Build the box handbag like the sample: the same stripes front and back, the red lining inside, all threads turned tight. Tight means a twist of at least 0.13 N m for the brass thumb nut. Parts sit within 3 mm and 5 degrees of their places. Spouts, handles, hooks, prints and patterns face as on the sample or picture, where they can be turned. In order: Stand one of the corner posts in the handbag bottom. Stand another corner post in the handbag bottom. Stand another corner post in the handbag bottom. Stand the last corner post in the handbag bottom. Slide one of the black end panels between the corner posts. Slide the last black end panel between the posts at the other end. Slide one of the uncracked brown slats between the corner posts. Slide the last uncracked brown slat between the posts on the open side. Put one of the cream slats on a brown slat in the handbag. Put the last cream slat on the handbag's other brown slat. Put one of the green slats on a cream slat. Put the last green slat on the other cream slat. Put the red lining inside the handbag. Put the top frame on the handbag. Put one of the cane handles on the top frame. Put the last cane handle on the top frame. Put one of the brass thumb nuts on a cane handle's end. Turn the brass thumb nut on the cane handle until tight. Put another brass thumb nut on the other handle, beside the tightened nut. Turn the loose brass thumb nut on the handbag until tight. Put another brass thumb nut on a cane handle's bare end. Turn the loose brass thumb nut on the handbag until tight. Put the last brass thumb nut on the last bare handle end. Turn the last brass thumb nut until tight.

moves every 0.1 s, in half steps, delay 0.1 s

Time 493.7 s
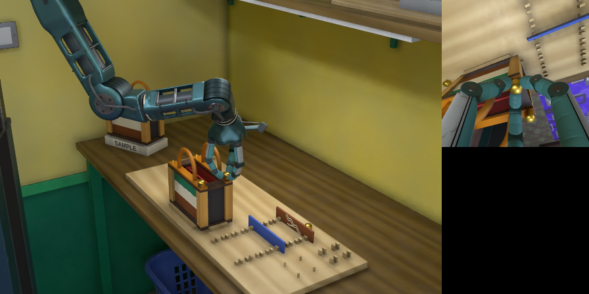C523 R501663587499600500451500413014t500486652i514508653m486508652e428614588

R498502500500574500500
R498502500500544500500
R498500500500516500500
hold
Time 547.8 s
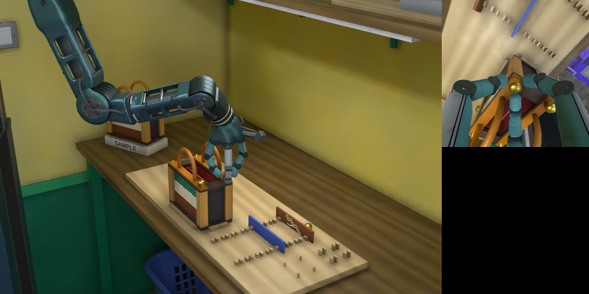C523 R501664587500600500419500441026t500478653i519511653m482511652e424615590

R502498500500420500500
R502500500500410500500
R502500500500416500500
R502500500500432500500t500503500i497498500m502499501
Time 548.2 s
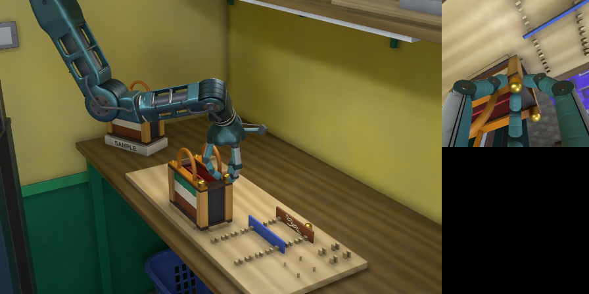C523 R501664587500600499467499406026t500478653i519511653m482511652e432611586

R500498500500460500500t500506500i495497500m504498501
Ri495497500m504498500
R498500500t500506500i495497500m505497500
Rt500505498i494496497m506496497
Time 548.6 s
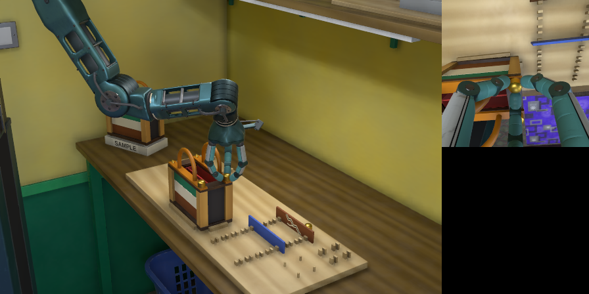C523 R501663587500600499491499400018t500483653i515509653m485509653e435610586

Rt500512494i484491490m516491491
Rt500519489i476486483m523487484
R500500500t500517490i478487485m521488486
Rt500518490i478487485m522488485
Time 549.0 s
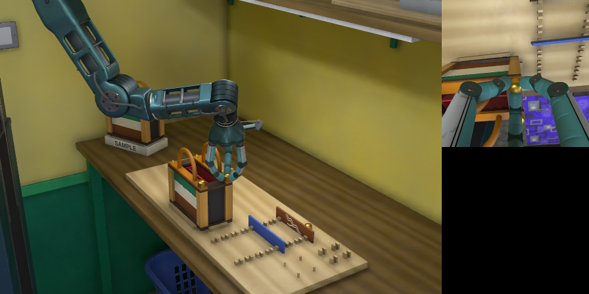C523 R501664587500600499491499400013t500485652i513507652m487508652e435610586

Rt500519489i476486483m523487484
R500498500500502500500m524486483
R500498500500516500500
R500498500500530500500
R500498500500538500500t500521488i474485481m525485482
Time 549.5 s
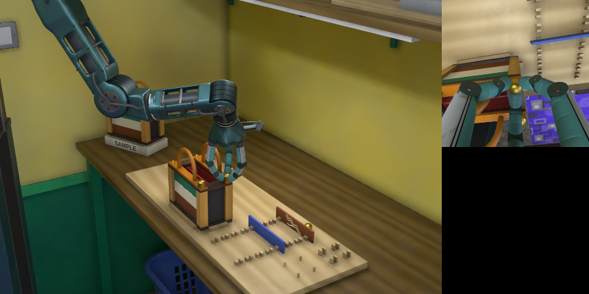C523 R501664587500600499480499402013t500485652i513507652m487507652e434611586

R500498502500540500500t500523486i471483478m528484479
R500498502500540500500t500526483i469482474m531482475
R500498500500540498500t500527482i467481472m532482473
R500496500500540498500
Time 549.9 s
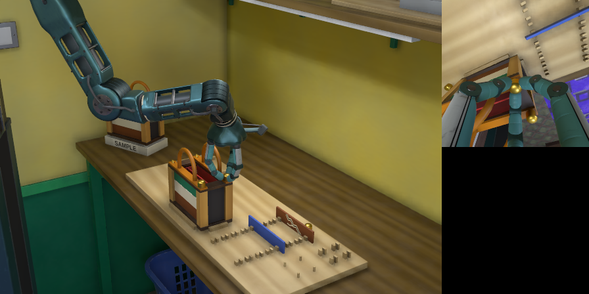C523 R501664587500600500453500412013t500485652i513507652m487507651e429613587

R500496500500540498500m532482474
R500496502500540500500
R500496500500540500500
R502498500500540498500
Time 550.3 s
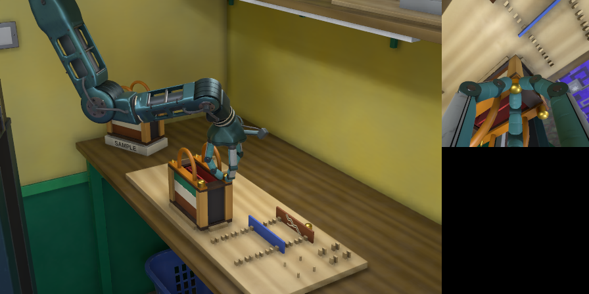C523 R501664587499600500430499429012t500486651i513508652m487507651e425615589

R502498500500538498500
R500496500500526498500
hold
hold
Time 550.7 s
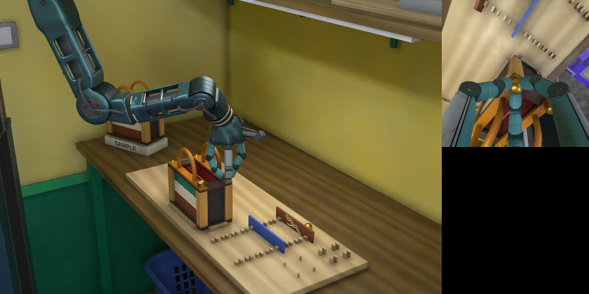C523 R501664587500600499418500442012t500486651i513508652m487507651e422616590

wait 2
Rt500513493i482489489m518490489
Rt500501500i499500500m501500500
Rt500499500i501500500m499500500
Rt500499500i501500500m499500500
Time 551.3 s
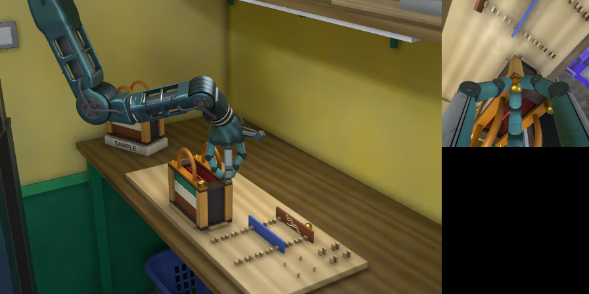C523 R501664587500600500418500442017t500484652i515509653m486508652e422616590

Rt500498499i500500499m499500499
Rt500498499i501501499m499501499
Rt500497499i502501499m498501499
Rt500499500
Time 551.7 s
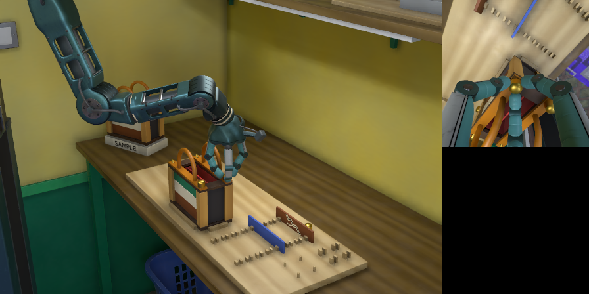C523 R501664587501600500418500443022t500481651i517510652m483510652e422616590

hold
Rt500499501i501501501
Rt500498501m499501501
Rt500497501i501501501
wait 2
R500486500m499500500
R500468500
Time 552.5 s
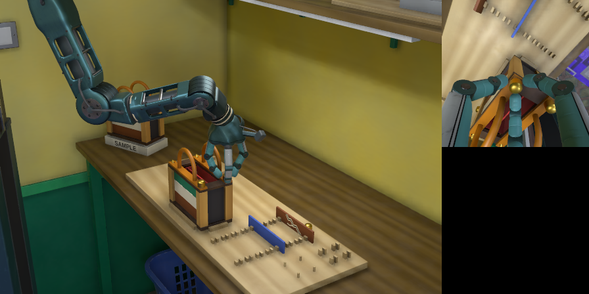C523 R501663587500600500418500443026t500478652i518511653m482511652e423616590

R502436500
R500408500
R500394500
R500398500500500502500
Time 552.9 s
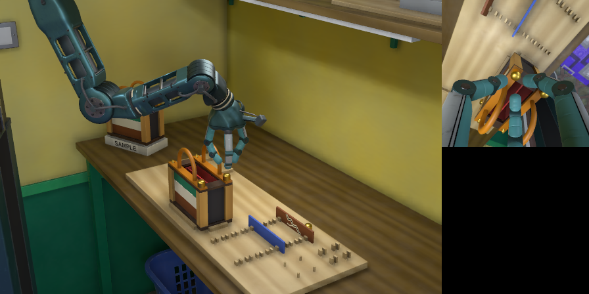C523 R501648587501600499418500443027t500478652i519511653m481511652e427614589

R500424500
R500454500
R500480500
hold
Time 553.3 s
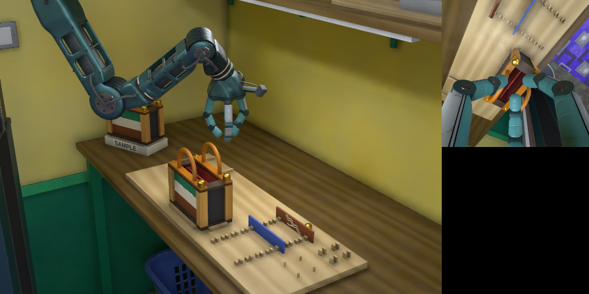C523 R501634587500600500418500443027t500478652i519511653m481511652e432612588

hold
hold
B500500502
B500500507
B500500514
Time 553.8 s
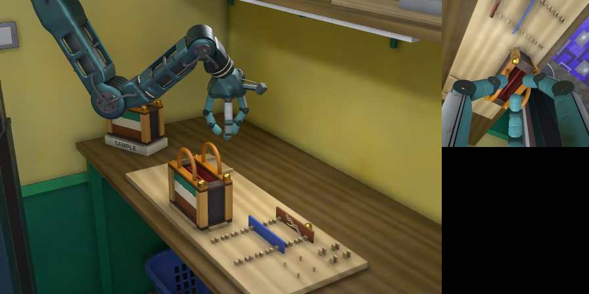C523 R501634588500600500418500443027t500478652i519511653m481511652e432612589

B500500522
R500500502 B500500530
B500500537
B500500543
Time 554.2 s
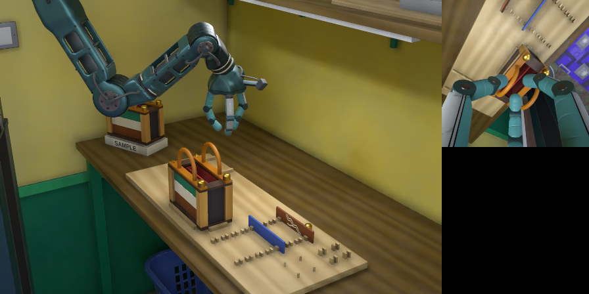C523 R501634599500600500423500436027t500478652i519511653m481511652e433612593

R499500502 B500500549
B500500556
B500500562
B500500566
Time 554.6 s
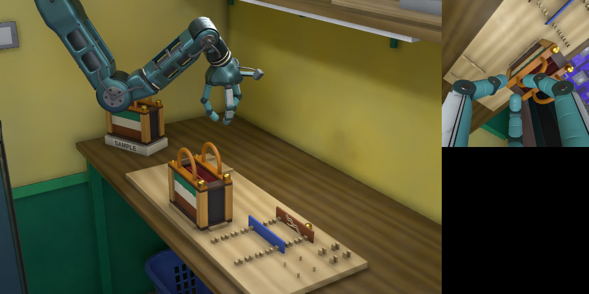C523 R499634620500600500435500424027t500478652i519511653m481511652e432612603

B500500570
B500500574
B500500578
B500500581
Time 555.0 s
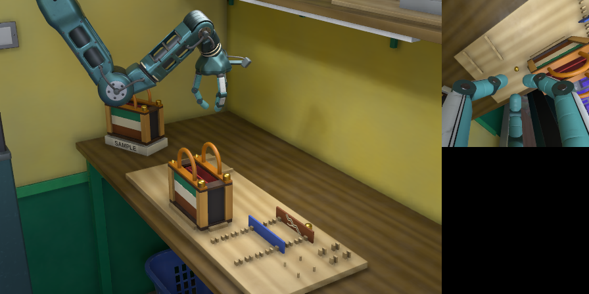C523 R490634646500600500453500412027t500478652i519511653m481511652e428612615

B500500583
R499498502 B500500585
B500500585
R500500500 B500500585
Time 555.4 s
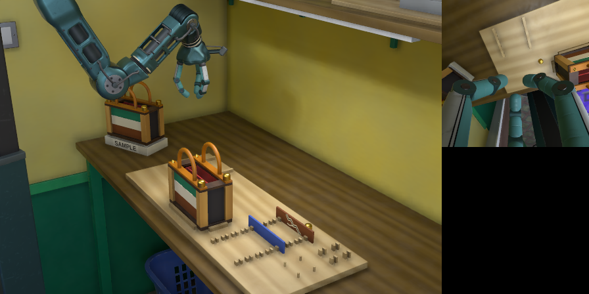C523 R473634673500600500476500403027t500478652i519511653m481511652e421612628

B500500584
B500500584
B500500581
B500500578
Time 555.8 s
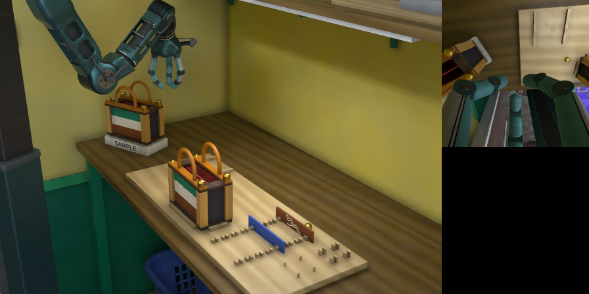C523 R450634695500600500501500400027t500478652i519511653m481511652e411612638

B500500575
B500500572
B500500567
B500500562
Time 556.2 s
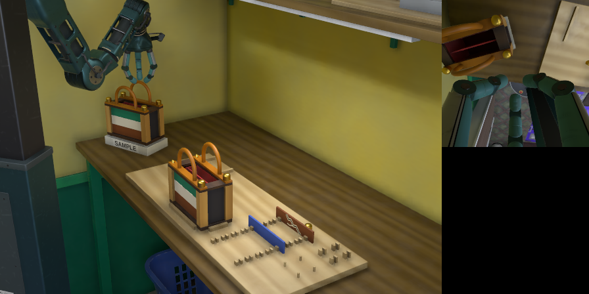C523 R427634709500600500523500403027t500478652i519511653m481511652e401612645

B500500556
B500500550
R502500500 B500500543
B500500537
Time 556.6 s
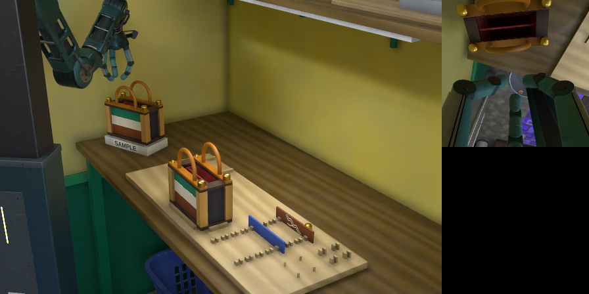C523 R408634716500600500537500407027t500478652i519511653m481511652e392612648

B500500530
B500500523
B500500515
R502500500 B500500508
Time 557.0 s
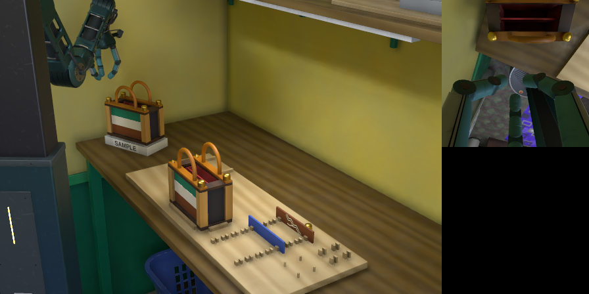C523 R399634718500600500544500410027t500478652i519511653m481511652e388612650

hold
B500500501
B500500503
B500500505
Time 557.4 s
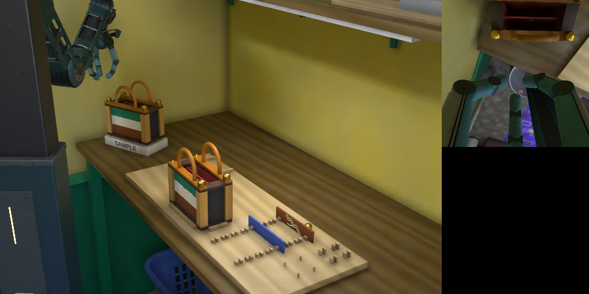C523 R399634718500600500545500411027t500478652i519511653m481511652e388612650

R500498500 B500500507
B500500509
B500500510
B500500511
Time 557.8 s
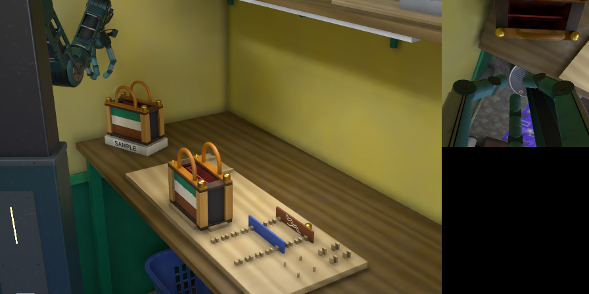C523 R396634718500600500547500412027t500478652i519511653m481511652e387612650

B500500513
B500500514
B500500515
B500500516
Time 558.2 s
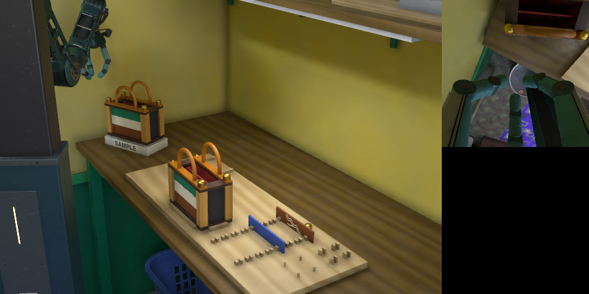C523 R391634719500600500550500414027t500478652i519511653m481511652e384612650

B500500517
B500500517
B500500517
B500500518
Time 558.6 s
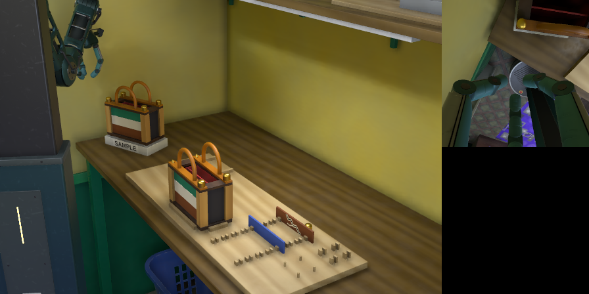C523 R384634720500600500555500416027t500478652i519511653m481511652e382612651

B500500518
B500500518
B500500517
B500500517
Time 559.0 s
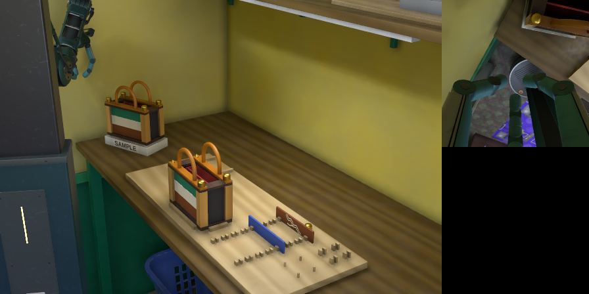C523 R377634720500600500559500419027t500478652i519511653m481511652e378612651

B500500516
B500500516
B500500515
B500500514
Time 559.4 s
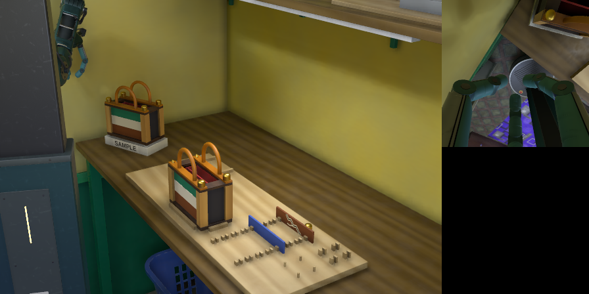C523 R371634720500600500563500422027t500478652i519511653m481511652e376612651

B500500512
B500500511
B500500509
B500500508
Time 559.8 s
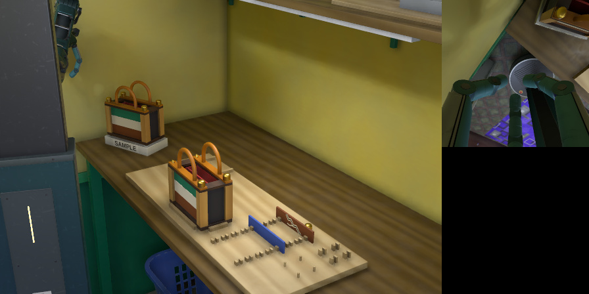C523 R367634720500600500565500424027t500478652i519511653m481511652e374612651

B500500507
B500500505
B500500503
hold
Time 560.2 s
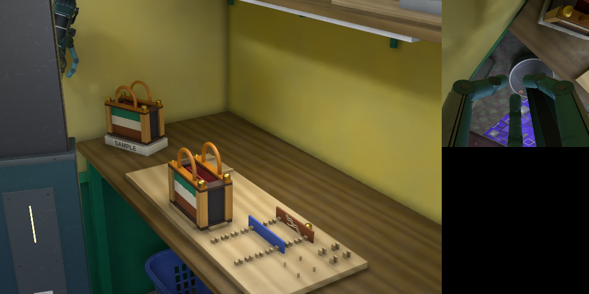C523 R365634720500600500567500425027t500478652i519511653m481511652e373612651

B500500501
B500500502
B500500504
B500500505
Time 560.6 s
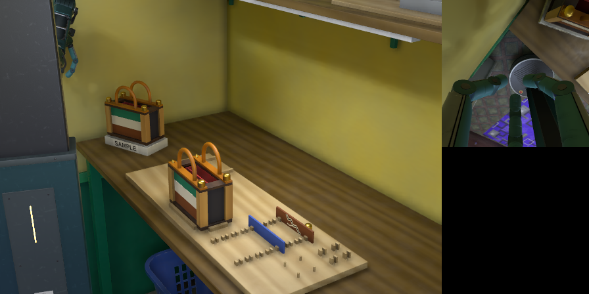C523 R365634720500600500567500426027t500478652i519511653m481511652e373612651

B500500506
B500500507
B500500508
B500500509
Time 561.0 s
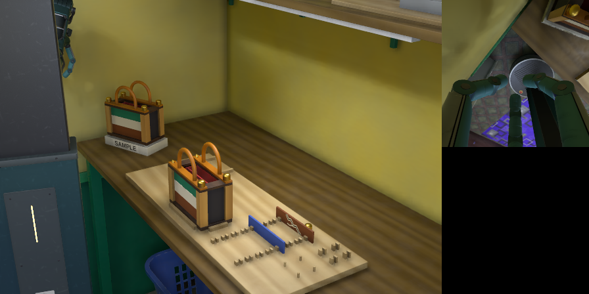C523 R362634719500600500569500427027t500478652i519511653m481511652e371612651

B500500508
B500500507
B500500506
B500500506
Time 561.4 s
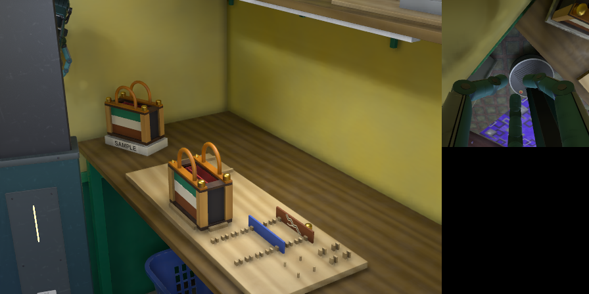C523 R359634719500600500570500429027t500478652i519511653m481511652e370612651

B500500505
hold
hold
hold
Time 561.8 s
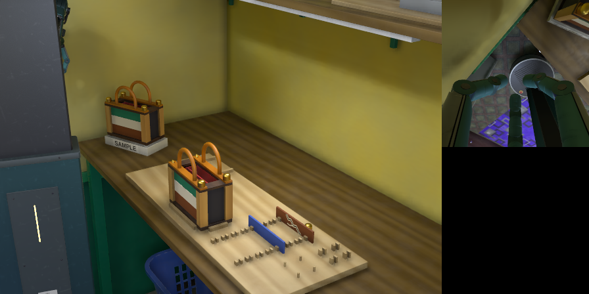C523 R358634719500600500571500429027t500478652i519511653m481511652e370612651

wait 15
B499500501
B493500504
B484500511
B473500518
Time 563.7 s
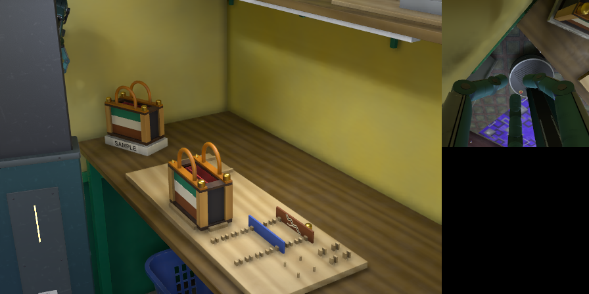C523 R358634718500600500571500430027t500478652i519511653m481511652e370612648

B463499525
B454499530
R500496492 B447498535
B441498538
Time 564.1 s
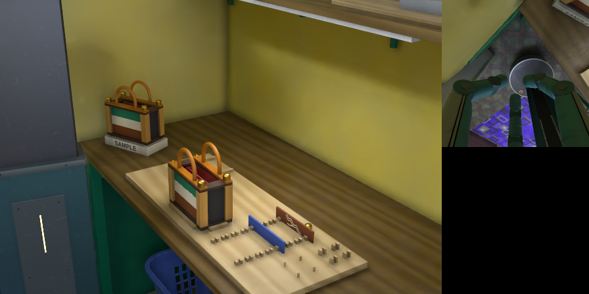C523 R354634700500600500576500436027t500478652i519511653m481511652e371612630

B436498542
B433497543
B431497546
B431497544
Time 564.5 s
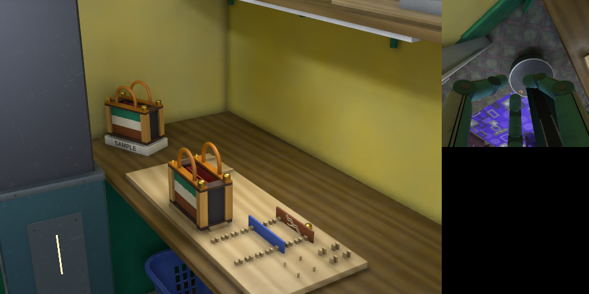C523 R349634670500600500584500446027t500478652i519511653m481511652e376612602

B433497542
B437497541
B441498538
B447498533
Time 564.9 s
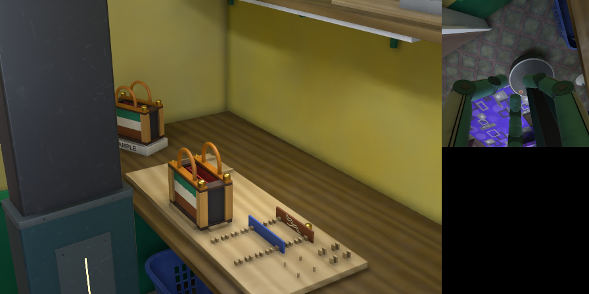C523 R350633639500600500590500457027t500478652i519511653m481511652e385612576

B455498529
B463499524
B473499516
R500502506 B483499510
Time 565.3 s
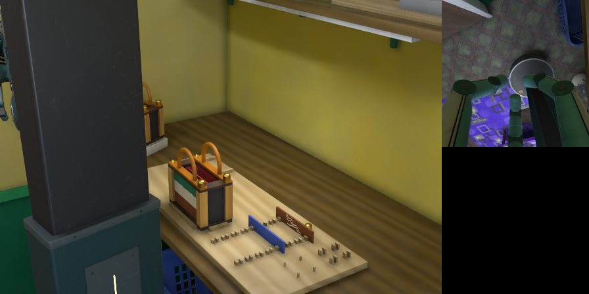C523 R353633619500600500594500465027t500478652i519511653m481511652e391612562

R498504507
B499499496
B501499488
B500499479
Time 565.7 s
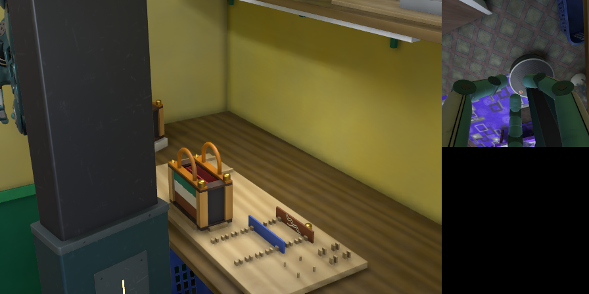C523 R354634618500600500594500465027t500478652i519511653m481511652e393612561

R504498499 B500499470
B500499461
B500499453
R500500502 B500499446
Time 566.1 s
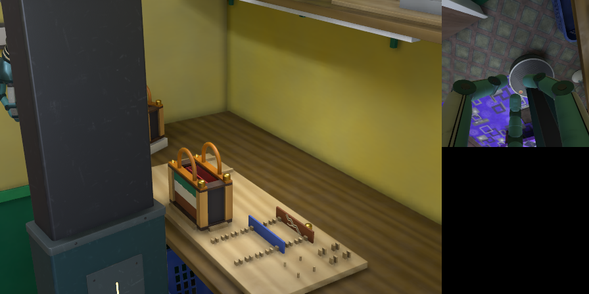C523 R365633624500600500590500456027t500478652i519511653m481511652e399612564

B500499439
B500499434
R502500500 B499499429
B499499425
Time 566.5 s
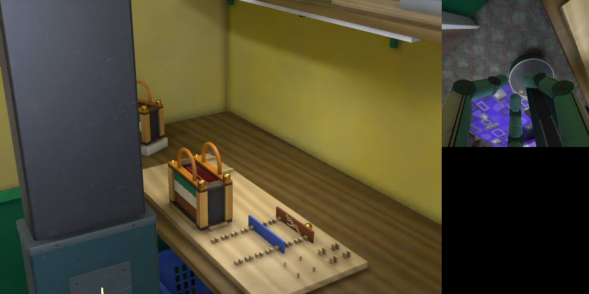C523 R387634633500600500580500440027t500478652i519511653m481511652e410612567

B500499420
B500499418
B499499418
B499499417
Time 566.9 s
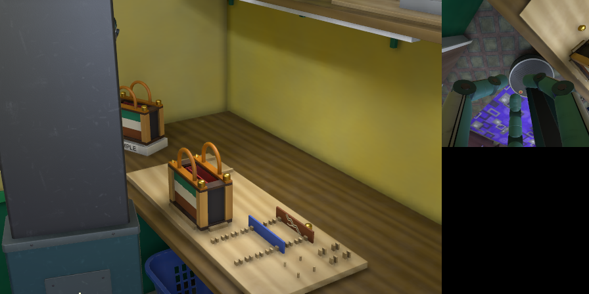C523 R417634637500600500564500423027t500478652i519511653m481511652e424612568

B499499417
B499499419
B499499422
B499499425
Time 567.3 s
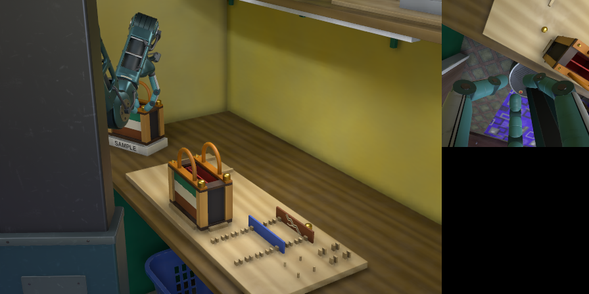C523 R448634634500600500543500410027t500478652i519511653m481511652e437612566

B499499431
B499499436
B500499442
B499499449
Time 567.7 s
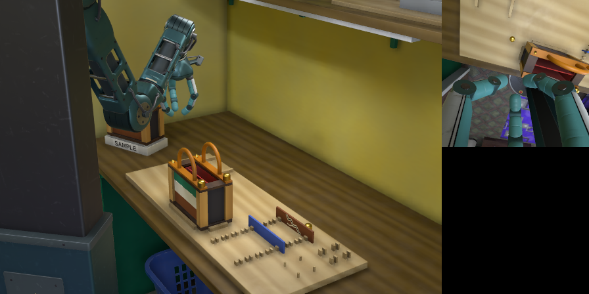C523 R473634626500600500524500403027t500478652i519511653m481511652e448612562

B499499458
R498500500 B499499466
B500499473
B499499482
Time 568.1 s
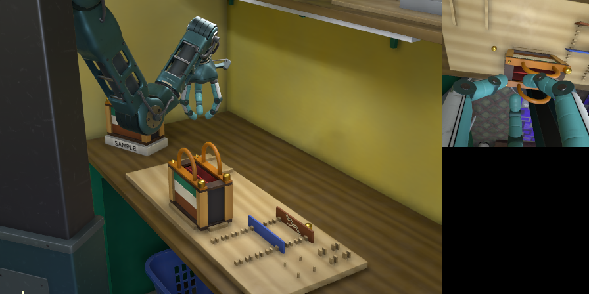C523 R486634619500600500512500401027t500478652i519511653m481511652e453612559

R499500502 B499499492
hold
hold
R495508505500498500500t500499500i501501500m499501500 B500500500
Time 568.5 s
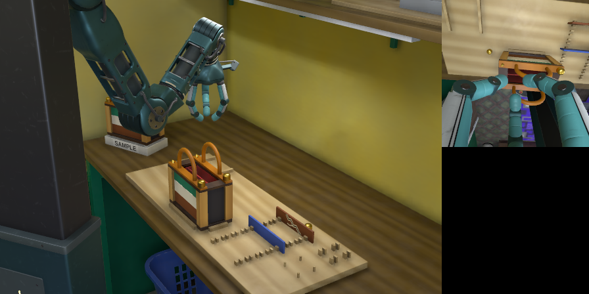C523 R488634618500600500510500400027t500478652i519511653m481511652e454612558

R489518513500496500500t500498500i502501500
R477540531500492500500
R464558546500490500500
R456568554500488500500
